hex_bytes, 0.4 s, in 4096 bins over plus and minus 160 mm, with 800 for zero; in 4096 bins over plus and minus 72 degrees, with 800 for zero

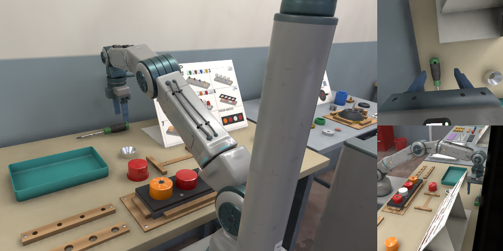R -232 414 1033, 8 100 6, 57 0 -82, 70. Base. Camera 1351, 2 40 92, 100 -6 0

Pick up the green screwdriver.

8077829B88018007F395A800800800
